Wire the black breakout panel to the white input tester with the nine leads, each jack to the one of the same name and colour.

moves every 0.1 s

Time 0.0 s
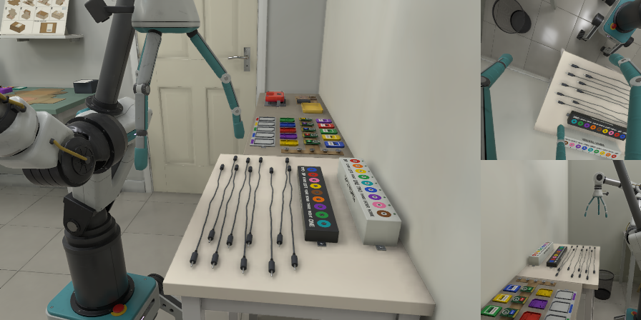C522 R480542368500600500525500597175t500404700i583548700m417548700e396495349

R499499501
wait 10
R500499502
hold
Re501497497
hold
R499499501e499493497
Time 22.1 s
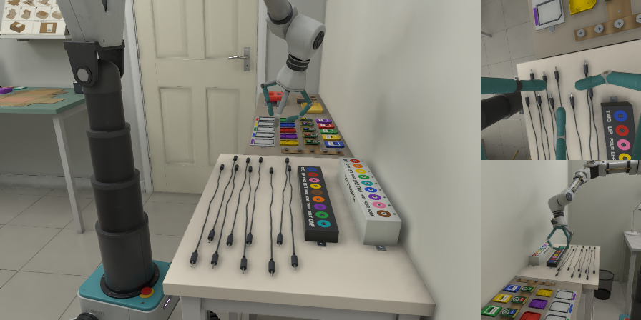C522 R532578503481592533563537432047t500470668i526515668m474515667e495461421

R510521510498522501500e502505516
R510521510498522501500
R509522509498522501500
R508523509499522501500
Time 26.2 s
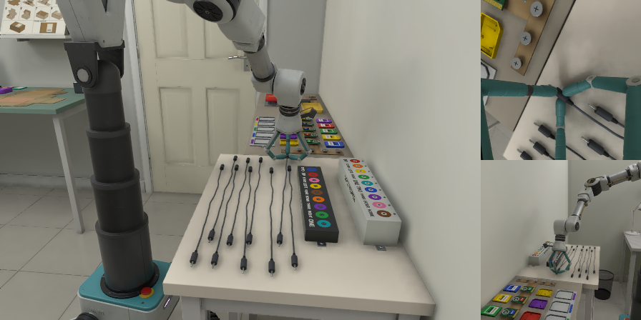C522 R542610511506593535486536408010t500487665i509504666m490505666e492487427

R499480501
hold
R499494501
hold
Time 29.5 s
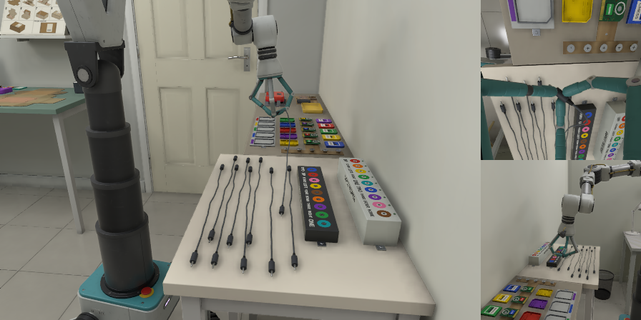C522 R532580522515598489580482442010t500487665i509505666m490505666e495471450

hold
hold
R499499499
hold
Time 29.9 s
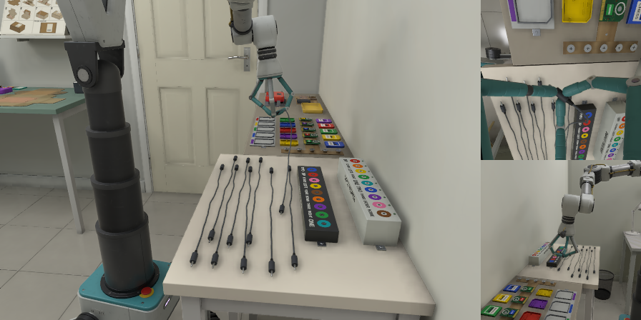C522 R532580522515598489580482442010t500487665i509505666m490505666e495471450

R499499499
hold
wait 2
R500499499
R504499492499498498500e500506491
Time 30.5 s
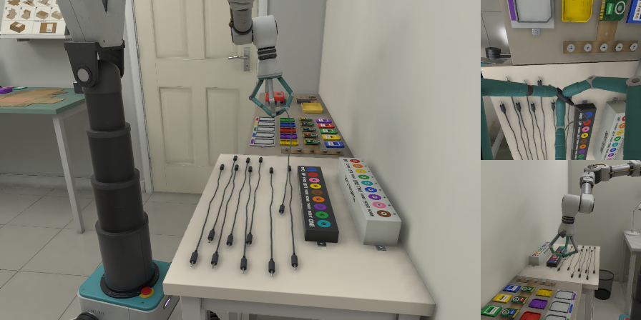C522 R533580521515598489580482442010t500487665i509505666m490505666e495471449

R509500482498495496500e501510483
R515501470496492493500e502507476
R521501460494489490500
R525502453493486487500
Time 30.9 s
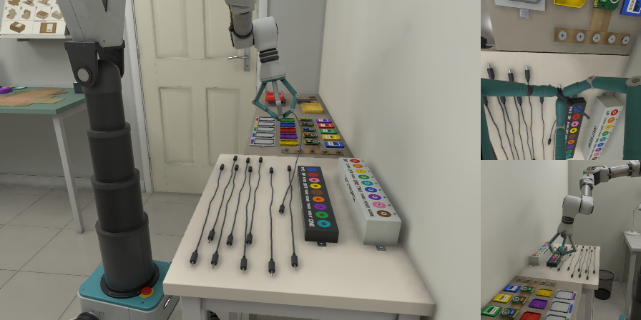C522 R538580512523596487582474450010t500487665i509505666m490505666e495473443

R528502449492485485500
R529503446492484484500
R529504446492484484500e498500458
R530507445493483483500e494511450
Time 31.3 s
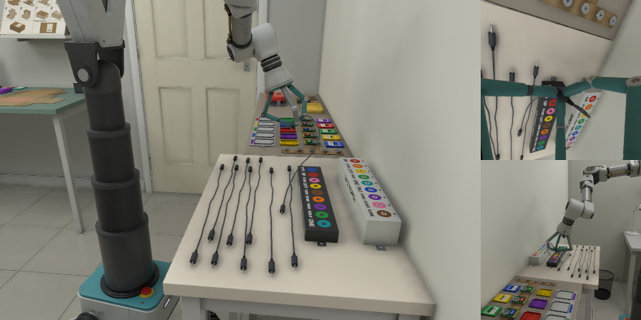C522 R549581496541590484584456467010t500487665i509505666m490505666e496471432

R529511447494483483500e488528443
R527519449495483483500e482544442
R524526454496484483500e476554445
R519533464497486484500e472560456
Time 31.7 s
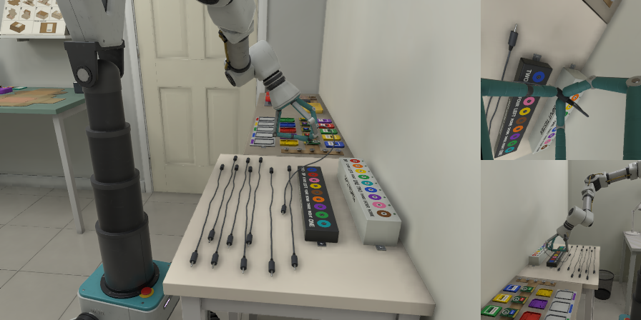C522 R559586480558580489579441484010t500487665i509505666m490505666e491481415

R513536475498488487500e470560467
R507535485498492491500e476549483
R503529493
R501519498
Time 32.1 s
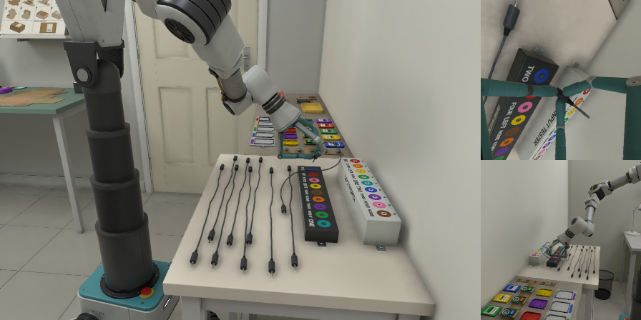C522 R562596475566575493574433492010t500487665i509505666m490505666e484497407

hold
hold
hold
hold
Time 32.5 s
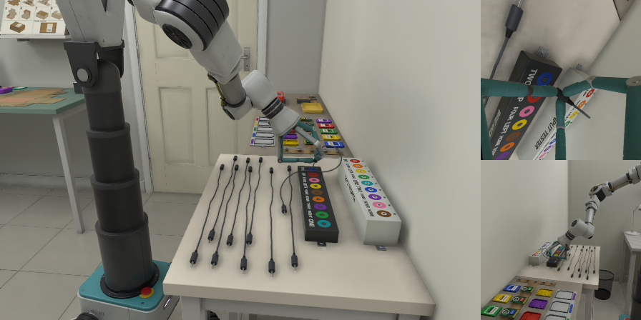C522 R562598475567574493574433492010t500487665i509505666m490505666e483499408

R500499501
hold
hold
R500501502
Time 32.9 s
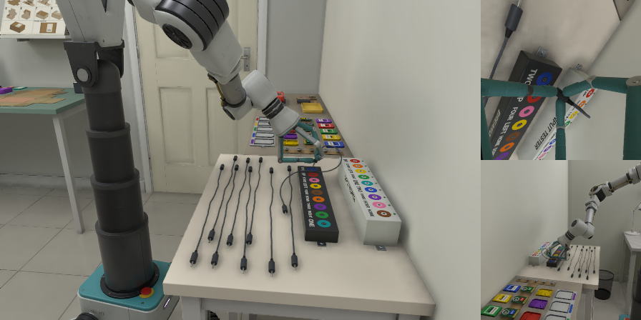C522 R562598475567574493574433492010t500487665i509505666m490505666e483499408

R500503503
R499505503500499500500
R498505502
R497506501
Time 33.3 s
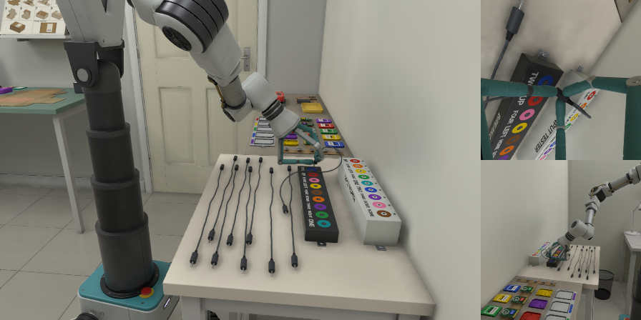C522 R562600476567574493574433493010t500487665i509505666m490505666e483500408

R497506501
R497505501t500506497m510496496
R498504502
R498503502
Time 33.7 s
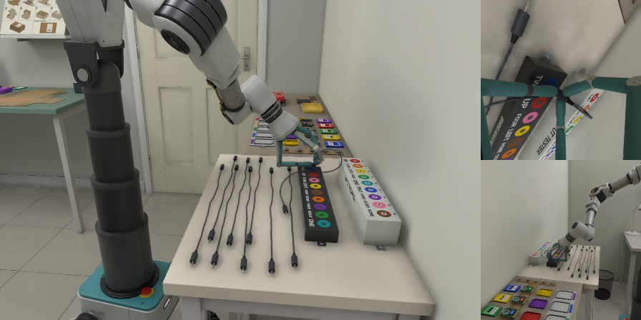C522 R561602476567574494574433493010t500487665i509505666m490506666e482502409

R498503502
R496502501
R495501502500500501500
R493500502500500507500
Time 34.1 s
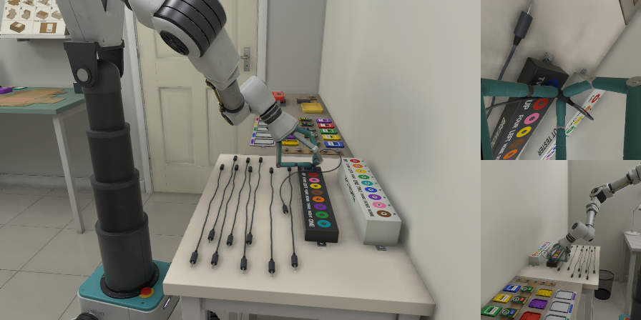C522 R561602476566575494574433493009t500489664i509505666m490506666e482502409

R493499501501500513500e508483499
R495499501502500519500t500501500i489494494m511496494
R496499501502500522500t500499501
R497498501502500523500t500501500i489495494m510495495
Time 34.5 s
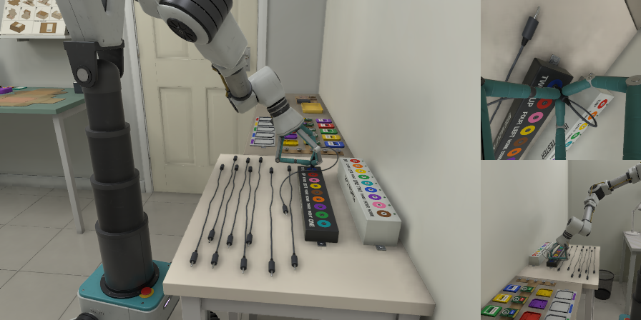C522 R559603476551586495585448492007t500492663i510503666m490505666e484497409

R497497501502500523500t500501499
R498497502502500523500
R498497502502500522500e512481517
R497499503502500516500
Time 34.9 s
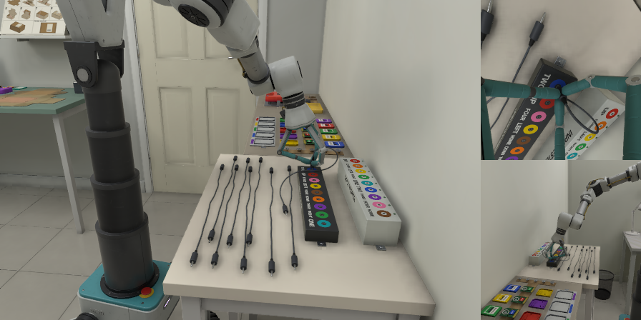C522 R557603476530595497595470491007t500492663i510503666m490504666e488490412

R496502503
R496505502m510497494
R496507501
R497509501i489497495
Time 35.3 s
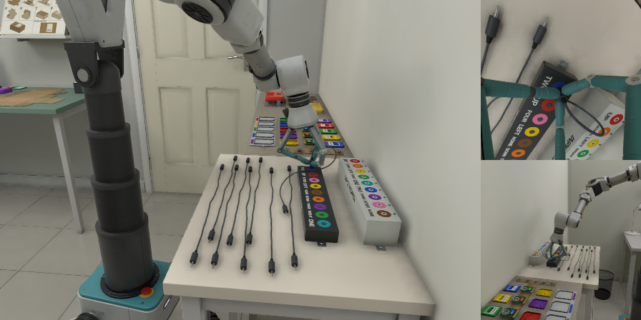C522 R556604476525597498596475490007t500492662i510502666m490505665e489489414

R497510501t500501500m510496495
R497509500
R497508500
hold
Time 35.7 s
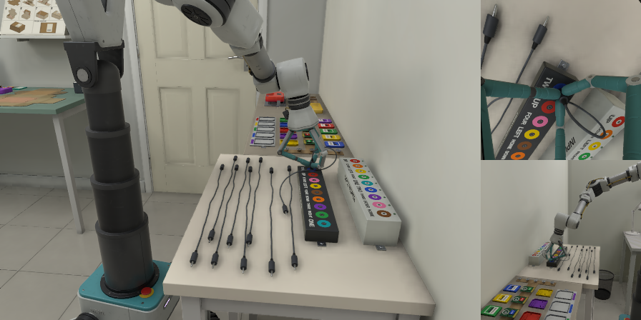C522 R556605476525597498596475490007t500493662i510503666m489505665e489490415

hold
hold
R499502501500500503500i494498498m505498498
R501499501500500506500i499500500m501500500
R501498501t500499500i501500500m499500500
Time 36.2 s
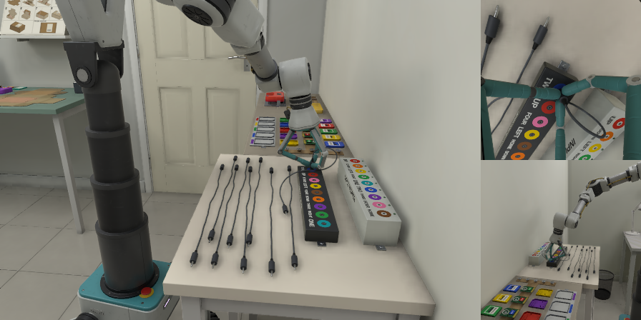C522 R556605476521598498597479490007t500493662i510503666m489505665e489490416

R501496501t500498500i502501500m499501500
R501493501t500498500m499501500
R500489501
R500486501e502490497
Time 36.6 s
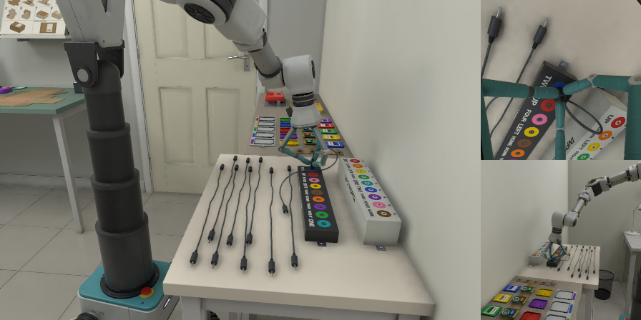C522 R556604476519598498598480490011t500490662i512504666m488506665e490489416

R499485500e503489497
R499488500t500498502i501502501m500500501
Rt500496503i501503501m499501501
Rt500496504m499501502
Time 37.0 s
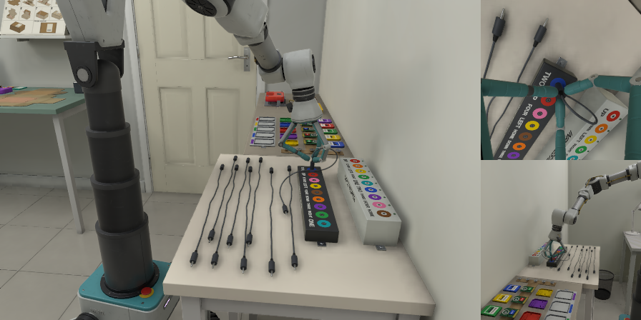C522 R556601476520598498598480490014t500487665i512506667m487506666e490486415

Rt500497503i501502501
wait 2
Rt500499500m500501500
Rt500503500i498499500m502499500
Rt500505500i496498500m504498500
Ri496498500
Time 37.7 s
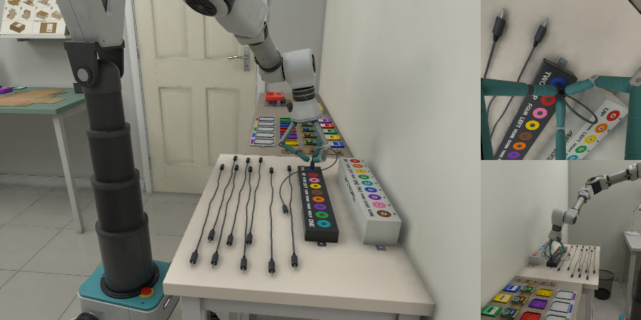C522 R556600476520598498598480490012t500488667i511506667m489506667e490486415

Rt500505500i496498500m504498500
Rt500505500i496498500m504498500
Rt500505500i496498500m504498500
Rt500505500i496497500m504498500
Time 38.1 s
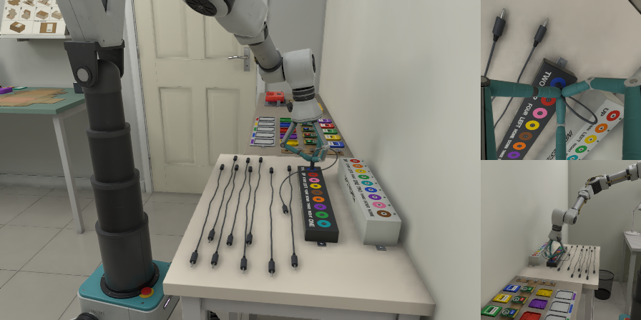C522 R556600476520598498598480490002t500494668i507504668m493504668e490486415

Rt500502498i497498498m503498498
Rt500506496i492495495m508495495
Rt500510493i488493492m512493492
R499499501i488493492
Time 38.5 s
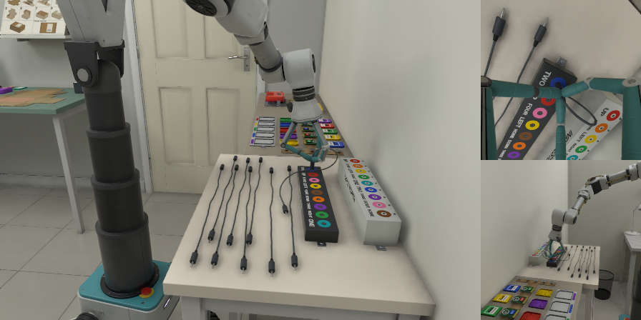C522 R556600476520598498598480490000t500495667i506503667m493504667e490486415

hold
R498499501
R498501501m512493493
R497502501
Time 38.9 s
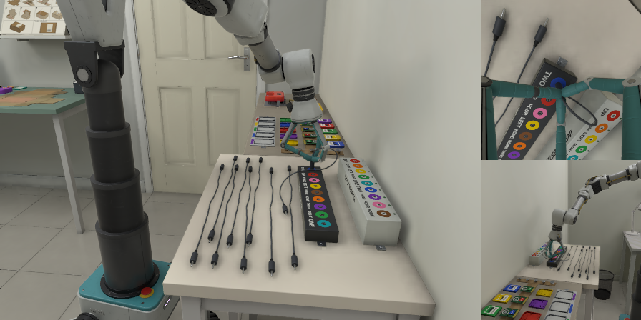C522 R556601476520598498598480490000t500496667i506503667m493504667e490486415

R497504501
R497506501
R497508501
R497510501
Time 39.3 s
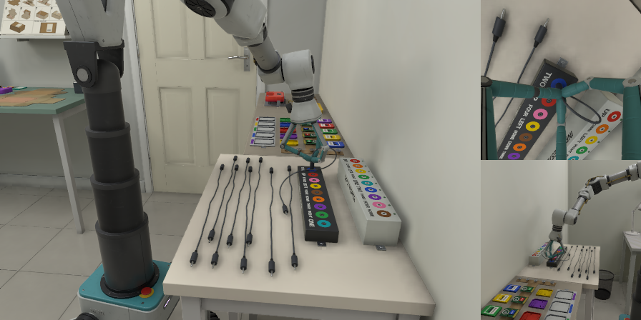C522 R556601476520598498597480490000t500496666i507504666m494505666e490486415

R497510501
R497511501
hold
hold
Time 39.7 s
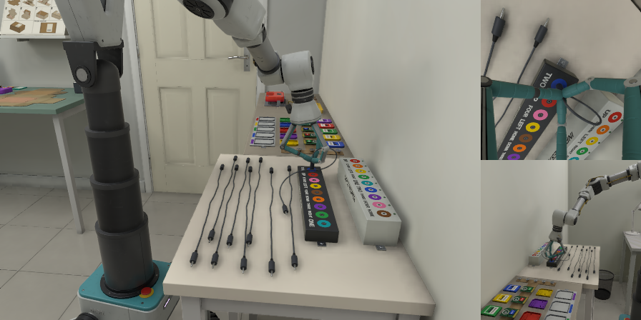C522 R556602476520598498597480490000t500497665i507504666m493505666e490487415

hold
R497507501t500507497i488493494
R497504501t500499499i495497497m505496497
R497502501t500484502i509504500m491503500
R497501501t500479503i518510502m482509502
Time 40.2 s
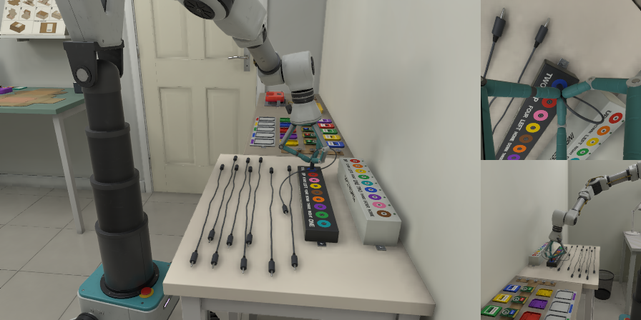C522 R556602476519598498598481490012t500487666i511506665m490507665e490487415

R497498501t500478503i520511503m480510503
R499494501i512507501m488507501
R500493501i504502500m496502500
R500493501
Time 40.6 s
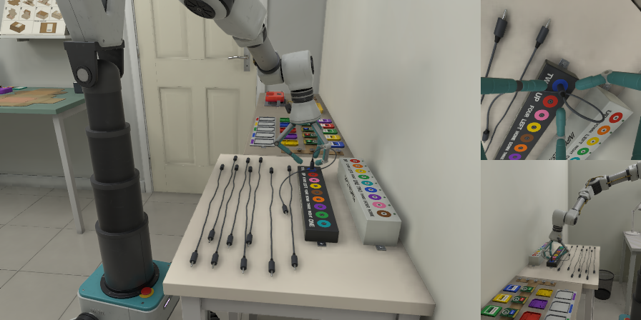C522 R556601476520598498598480490047t500471668i527515667m474515667e490487415

R499487501i499500500
R499479501m501500500
R498466502e504478492
R496456504500501501500e505471491
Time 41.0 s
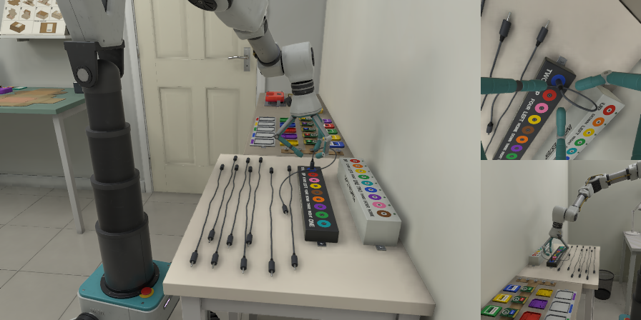C522 R556595476520598498598480490046t500471668i526515667m474515667e490484413

R490451510500504502500e505469493
R484454515500508504500e506474500
R480467520501514507500
R480483520502519509500
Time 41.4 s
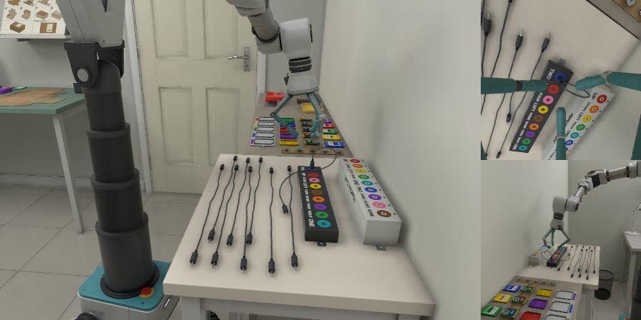C522 R551582480515599497597484481046t500471668i526515667m474515667e492475412

R482497520503522511500
R483507518503523511500
R485512517504524511500
R486515515505524511500
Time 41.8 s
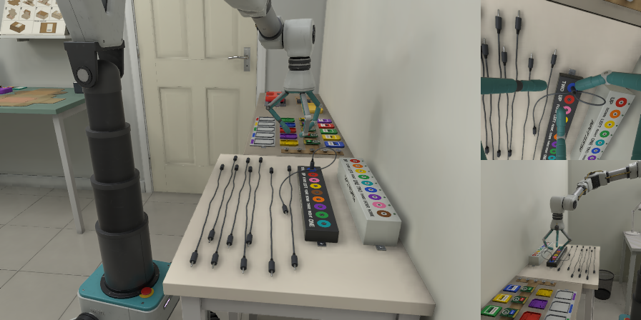C522 R545584486503600499590497457046t500471668i526515667m474515667e493478416

R489518513506524511500e497519510
R490520511506524510500e497519509
R492521509507524509500e496519505
R493522508507524509500
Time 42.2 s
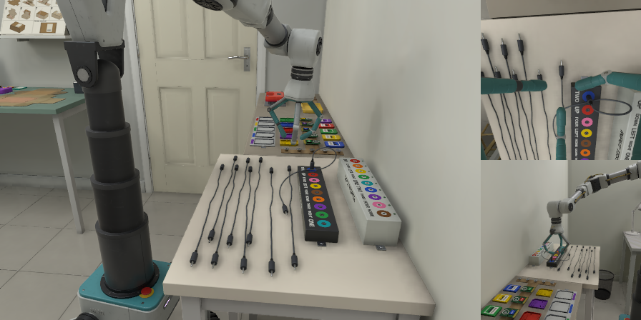C522 R542590489493600506576510436046t500471668i526515667m474515667e492483419

R495523506508524508500
R496523505509524508500
R497523504510524507500
R498524504510524507500
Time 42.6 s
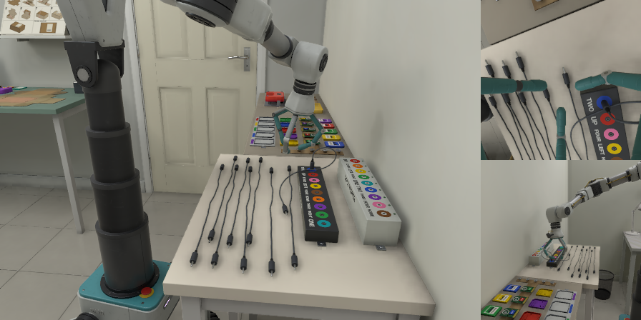C522 R540597492487597518556522420046t500471668i526515667m474515667e489490418

R499524503510524506500
R499525503510523505500
R499526502508519503500
R499526501506514502500e491519499
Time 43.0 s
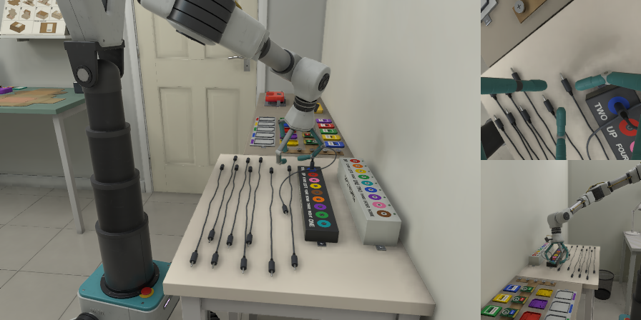C522 R540605493488594531535533412046t500471668i526515667m474515667e486498416

R500519501504508501500e495512502
hold
R500504501
hold
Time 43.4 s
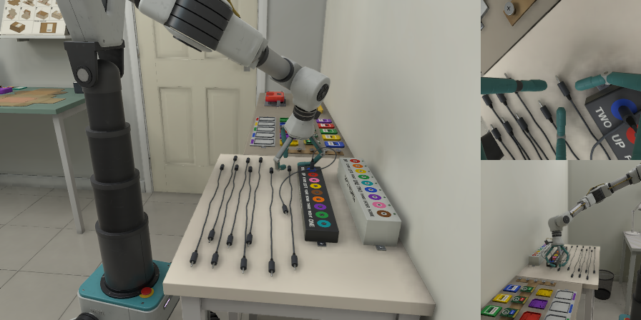C522 R541609493489593534530536412046t500471668i526515667m474515667e484501416

R498500501
hold
R499500502t500503500i498498500m502498500
R499504503500503500500t500505500i496497500m504497500
R500509505499506500500t500505500m504497500
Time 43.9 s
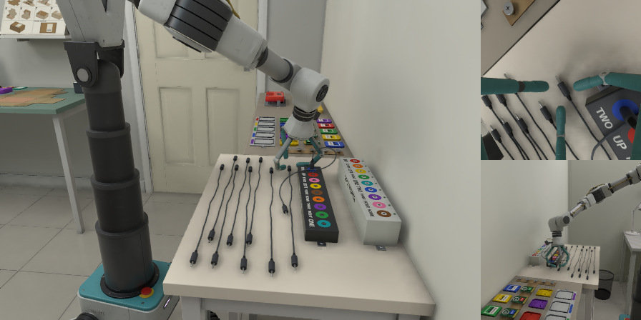C522 R540610494489593534529536411039t500475668i523513667m477513667e484501416

R500512505499507500500t500505500i496498500m504498500
R500512504499506500500t500505500i496498500m504498500
R500508503t500505500i496498500m504498500
R499505502500502500500t500505500i496498500m504498500
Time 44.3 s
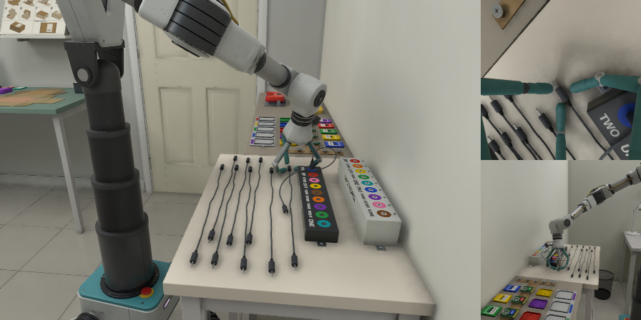C522 R541613495491594534524535409027t500481668i518511667m482510667e484503418

R499502501t500505500i496498500m504498500
Rt500505500i496498500m504498500
Rt500505500i496498501m504498501
Rt500501500i496498501m504498501
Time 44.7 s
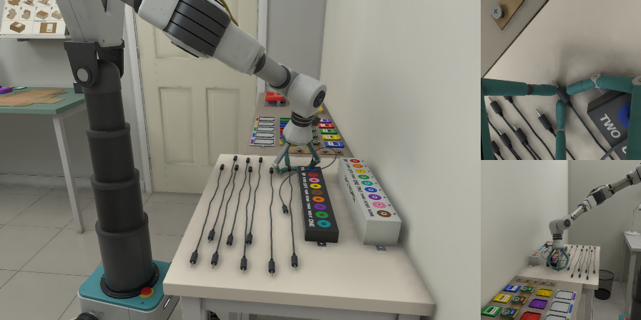C522 R541614495491594534523535409017t500487668i513508667m486508667e483504418

Rt500499500i496498501m504498501
Ri496498500m504498500
Ri499500500m501500500
Rt500505498i496498498m504498498
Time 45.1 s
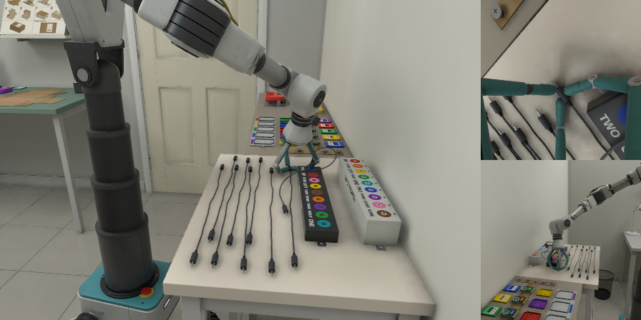C522 R541614494491594534523535409014t500485668i511506668m488506667e483504418

R499497501t500509495i492496495m508496495
R499493501t500511494i489494493m511494493
R499487501t500508495
R499482501
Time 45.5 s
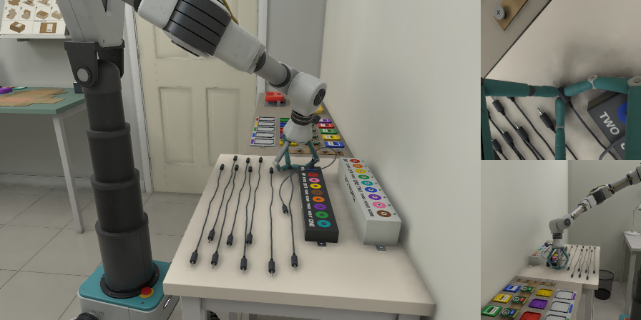C522 R541612495491593534523536409010t500489666i510506667m490505666e484503417

R499477501t500505497i491495495m508497497
R499475501t500504498i493495496m506498498
R499480501
hold
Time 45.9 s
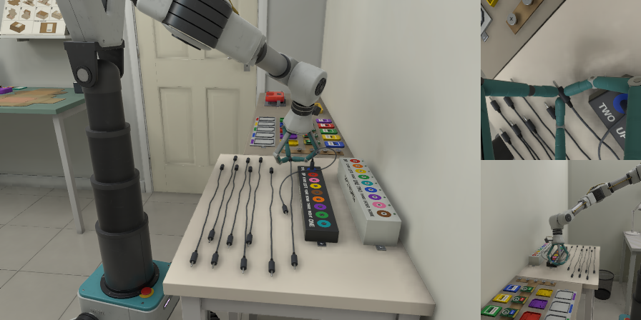C522 R541605494491594534523535409010t500489666i511506667m490505666e484500413

hold
R500497502
hold
hold
hold
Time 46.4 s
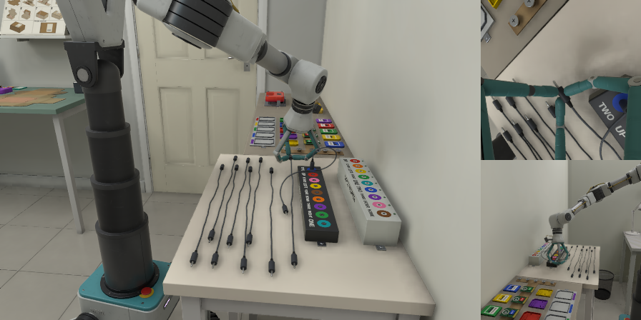C522 R541605495491593534523536409010t500489666i511506667m490505666e484499413

hold
R499499502
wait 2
R499490494496496500500e505489500
R498481487493491500500e507482498
R498474479489486499500e511473498
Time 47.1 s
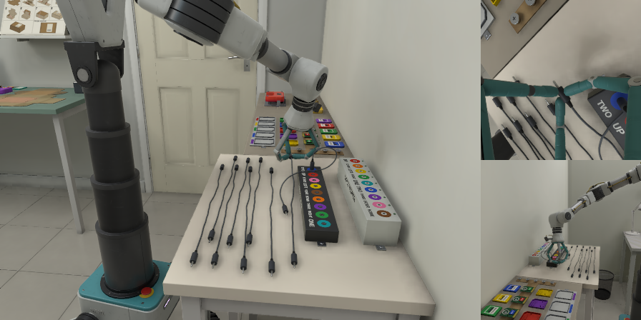C522 R541603493490594532526533409010t500489666i511506667m490505666e485497413

R497473474486483499500
R498473470484481498500
R500475468483479497500
R501477466483479496500
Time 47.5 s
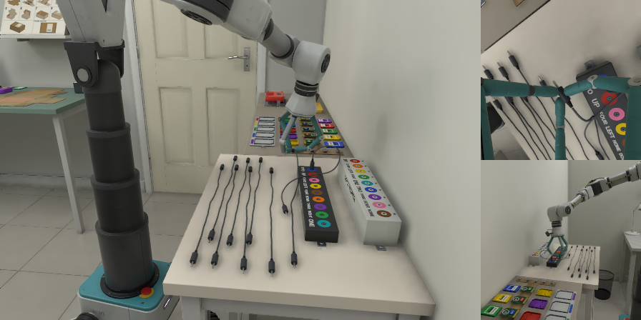C522 R540595483488598515544519412010t500489666i511506667m490505666e489488412

R503480464483479495500
R503482463484479494500m507499497
R504485462484479494500e504477494
R505487462485478493500
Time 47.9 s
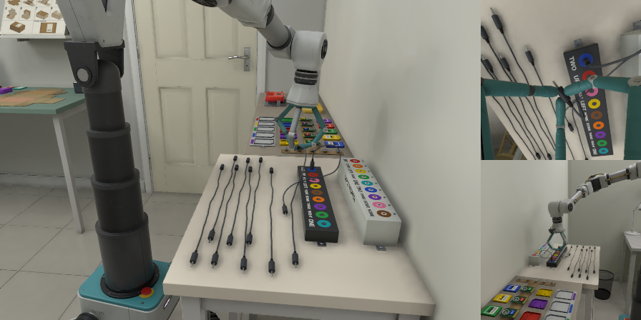C522 R542590470493600496563501423010t500489666i511506667m490505666e490481410

R506488461485478492500
R506490462486478492500
R507491461486479491500
R506493462487479490500
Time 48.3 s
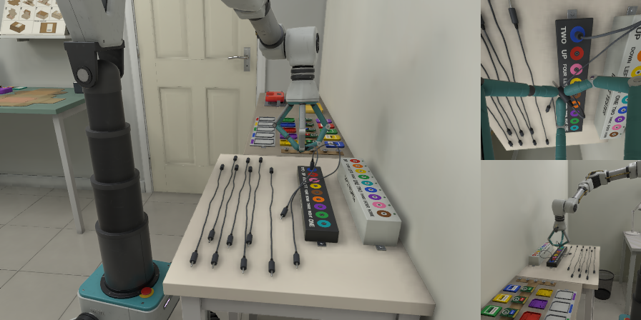C522 R544587457504598480579485441010t500489666i511506667m490506666e490475406

R507493461487479489500e494485478
R507495462488478489500e493486477
R508496462489478489500i492497495
R508498462490478488500e486501469
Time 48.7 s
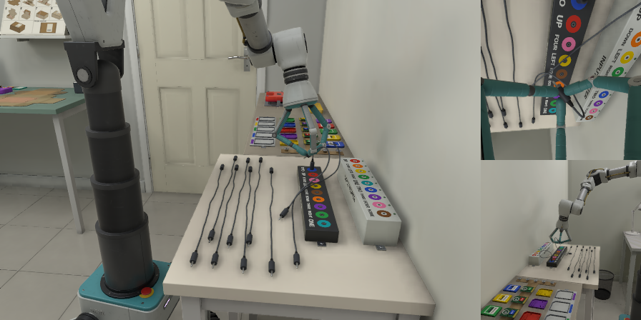C522 R548585444521593471587469463010t500489666i511506667m490506666e488471400

R508499461490478488500e480509462
R507502462491478487500m506497497e473520456
R507505463492478486500e468529455
R507510465493478486500e464533456
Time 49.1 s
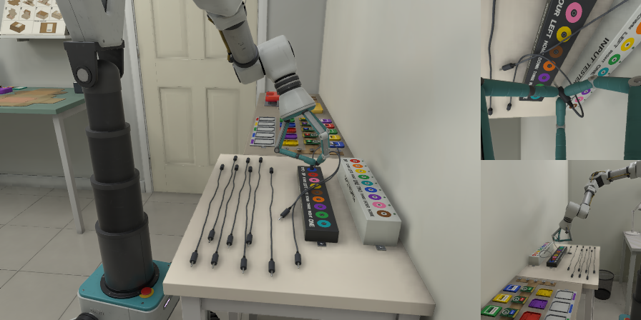C522 R552585432540586469588454487010t500489666i511506667m490505666e482475387

R507514468494478486500t500505497i491496495e462534459
R506522473494478486500t500506497i490495495m508497496e461538465
R504528478495480487500e461542472
R502531486496485490500m509497496e467542483
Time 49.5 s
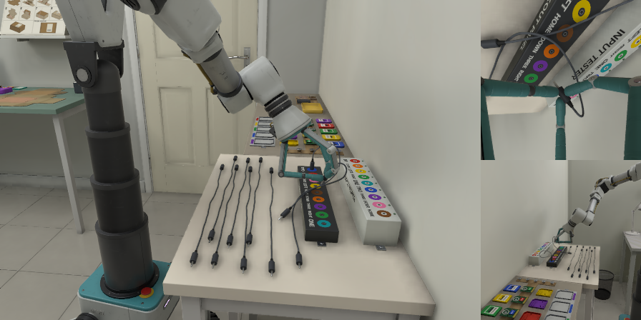C522 R556590423558578475581442510010t500490666i511506667m490505666e470487376

R500528493t500506496i489494494m509496495
R499520498
hold
R500504501500499499500t500505498i491495495m507497497
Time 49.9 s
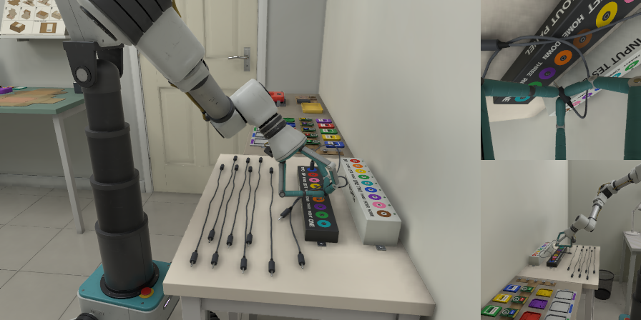C522 R556598421564574479577439517010t500490665i510506667m490505666e465495375

R499501501t500504498i492496496m506498498
hold
hold
Rm507498497
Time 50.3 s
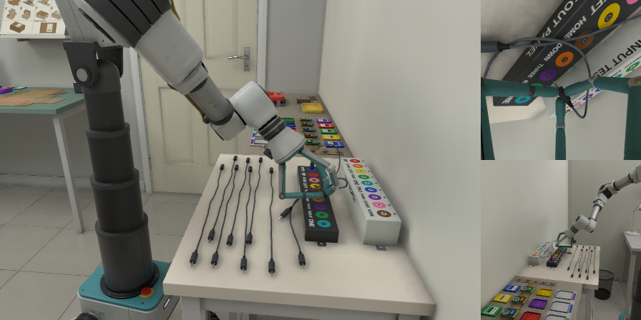C522 R556598421564574479577438517010t500489666i511506667m490505666e465495375

hold
hold
hold
hold
